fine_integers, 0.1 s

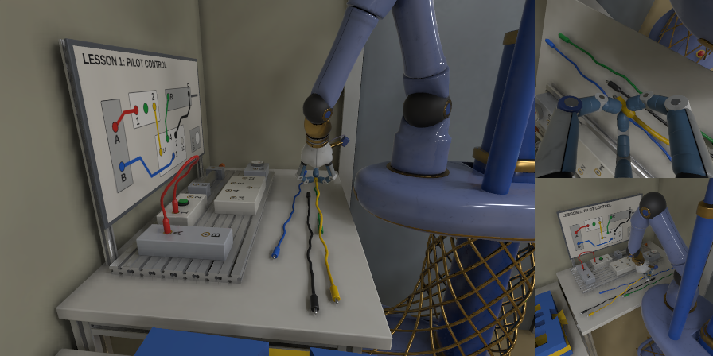R 338 -18 80, -3 -46 -89, 2 89 -46, 11, tips 0 -12 130, 13 5 132, -13 6 132. Base. Camera 375 848 378, 12 -94 -32, -99 -12 -1
33773,-1762,8010,-454,-30328,7331,1062,0,-1222,12998,1250,531,13229,-1266,628,13214,0,0,0

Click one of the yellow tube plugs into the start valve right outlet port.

37597,-4427,9716,1032,-31389,5105,0,0,-1223,13078,-156,424,12328,126,312,12219,6,7,1
